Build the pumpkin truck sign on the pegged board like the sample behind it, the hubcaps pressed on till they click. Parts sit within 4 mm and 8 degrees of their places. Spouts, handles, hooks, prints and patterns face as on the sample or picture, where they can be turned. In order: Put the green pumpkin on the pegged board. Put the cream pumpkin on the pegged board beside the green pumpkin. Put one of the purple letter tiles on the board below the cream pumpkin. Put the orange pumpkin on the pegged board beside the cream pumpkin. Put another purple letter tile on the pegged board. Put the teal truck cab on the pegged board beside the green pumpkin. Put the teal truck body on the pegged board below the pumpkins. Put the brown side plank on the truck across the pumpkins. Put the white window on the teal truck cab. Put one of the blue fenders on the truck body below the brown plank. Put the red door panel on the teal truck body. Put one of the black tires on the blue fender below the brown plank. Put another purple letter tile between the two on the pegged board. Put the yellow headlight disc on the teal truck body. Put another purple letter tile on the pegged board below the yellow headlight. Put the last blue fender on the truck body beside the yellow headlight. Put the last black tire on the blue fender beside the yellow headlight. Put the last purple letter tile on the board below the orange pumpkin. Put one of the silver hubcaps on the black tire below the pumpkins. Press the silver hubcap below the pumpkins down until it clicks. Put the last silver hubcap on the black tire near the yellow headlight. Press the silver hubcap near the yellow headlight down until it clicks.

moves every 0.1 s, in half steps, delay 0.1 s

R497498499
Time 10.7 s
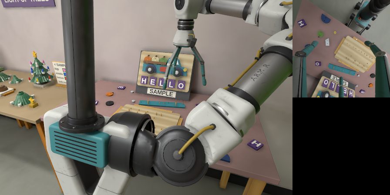C528 R537569419500600500406500535175t500404700i583548700m417548700e587511346

R496492498
R495476496502500499500e509506506
R494458494e510500508
R496440493e508492509
R496430493e503484510
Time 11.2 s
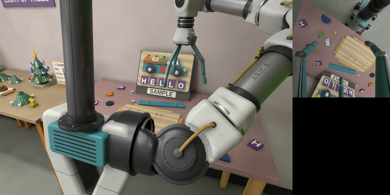C528 R537566418500600501406500535175t500404700i583548700m417548700e587510347

R496434498e500478507
R497440499e497476507
R497452499e498476504
R498454501e499476503
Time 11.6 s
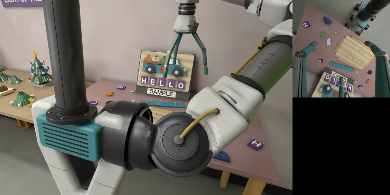C528 R536555418500600501406500535175t500404700i583548700m417548700e587507348

R498452501e499474503
R498448501e499472505
R498450501e500474507
R497456502e501478509
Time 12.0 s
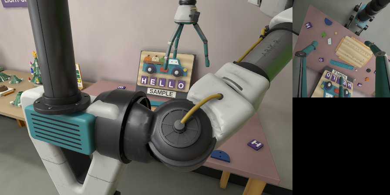C528 R537548418500600501406500535175t500404700i583548700m417548700e586502349

R498470504e503492512
R497486502498500501500e505506511
R498496501
hold
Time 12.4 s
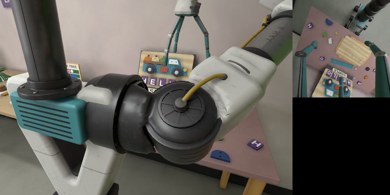C528 R537542418500600501406500535175t500404700i583548700m417548700e586499351

hold
hold
hold
hold
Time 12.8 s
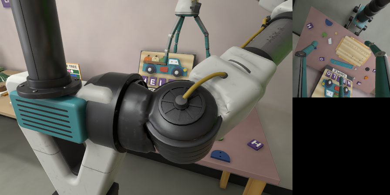C528 R537543418500600500406500535175t500404700i583548700m417548700e586500351

R505512497501494497500t500505500i495497500m505497500e508498486
R516530492501488497500t500511500i491495500m509495500e516502476
R534558486501478497500t500512500i490494500m510494500e532522464
R550582482500468500500t500511500i491495500m509495500e544542457
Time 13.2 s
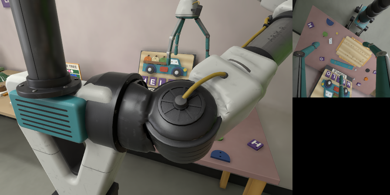C528 R538545418501600500405501531161t500413700i575543700m425543700e587500350

R562602479500462500500t500511500i490495500m510495500
R568612477500458500500t500511500i491495500m509495500
R572618475500456500500t500511500i491494500m509494500
R572620475500454500500t500511500i491494500m509494500
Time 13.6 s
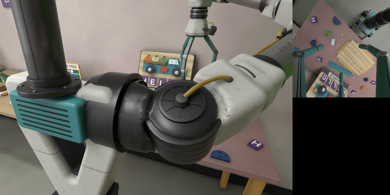C528 R549562415500600500401500511133t500428700i563537700m437537700e594507343

R572620475500454500500t500511500i490494500m510494500
R570620476500454500500t500511500i490495500m510495500
R572620475500456500500t500511500i490495500m510495500
R572620475500456500500t500511500i490494500m510494500
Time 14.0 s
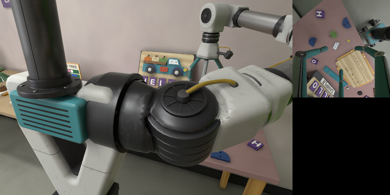C528 R561581412500600500401500486103t500443700i550529700m450529700e601519335

R573620477499456498500t500512500i490494500m510494500
R572620475499454498500t500512500i490494500m510494500
R570620476501454497500t500512500i490494500m510494500
R565620477502456499500t500505500i496497500m504497500
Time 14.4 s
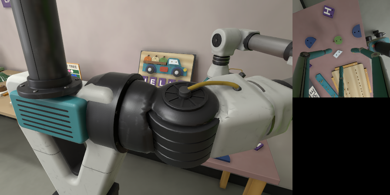C528 R572601408500600500408500462072t500459700i538522700m462522700e605528327

R556614480502464499500t500504500i495497500m505497500
R542604484500474500500t500505499i494497499m506497499
R525582492t500515497i483490496m517490496
R511560495t500503499i496498499m504498499
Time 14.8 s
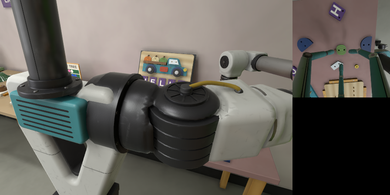C528 R581620405500600500417500445054t500467699i529517699m471517699e607536321

R503536498t500494501i504503501m496503501
R499520498
hold
hold
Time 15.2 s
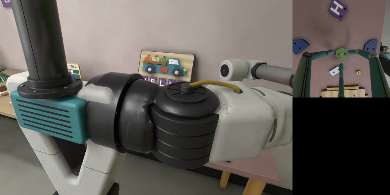C528 R583626405500600500418500443056t500465699i529517699m471517699e607539321

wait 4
R496496498
R496494498
hold
hold
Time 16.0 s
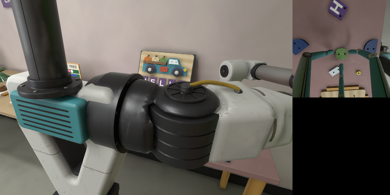C528 R583626405500600500417500444057t500465699i530518699m470518699e607539321

hold
R496510498
R496522498
R496532498e500506500
R496532498
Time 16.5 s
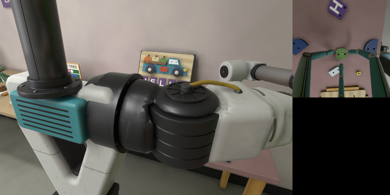C528 R582628405500600500417500444057t500465699i530518699m470518699e607539321

R497526499
R497520499
R499512498
hold
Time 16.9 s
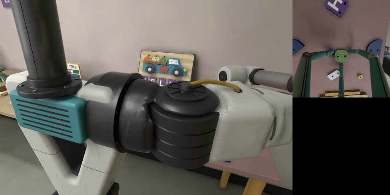C528 R582632405500600500417500444057t500465699i530518699m470518699e607540322

hold
Rt500503500i498499500m501499500
R496500498t500508500i493496500m506496500
Rt500512500i490494500m510494500
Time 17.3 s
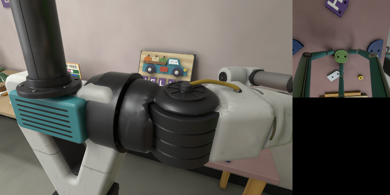C528 R582633405500600500417500444056t500465699i530518699m470518699e607540322

Rt500510500i491495500
Rt500503499i496497499m503498499
R499500498500498500500t500505498i493496498m506496498
hold
hold
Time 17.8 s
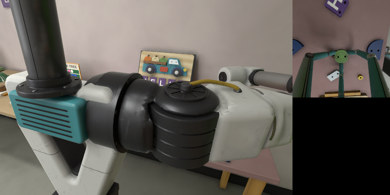C528 R582633405500600500418500443046t500471700i525515699m474515699e607540322

Ri494495498m507496498
R497496499
R497482499
R494460501
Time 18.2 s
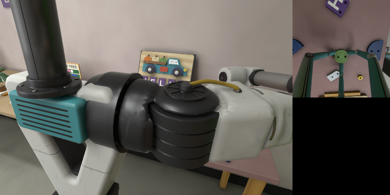C528 R582633405500600500418500443046t500471699i525515699m475515699e607540321

R478432511
R459414520
R427424542
R401446556e481478577
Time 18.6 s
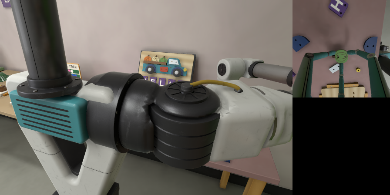C528 R579623407500600500418500443046t500471699i525515699m475515699e607538322

R384470568e471484599
R376484573e463488609
R374492574e455494614
R373496575e449500613
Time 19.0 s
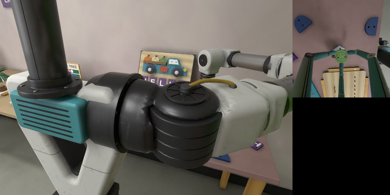C528 R561618418500600500418500443046t500471699i525515699m475515699e602535337

R373498575e443500610
R371498573
R371498573503500501500
R371498573
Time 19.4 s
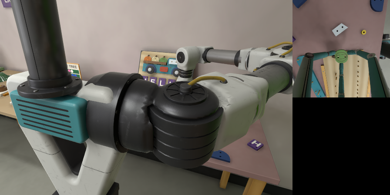C528 R541618430500600500418500443046t500471699i525515699m475515699e593534356

R371498573
R373498575
R373498575i493497499m505496499
R376500573
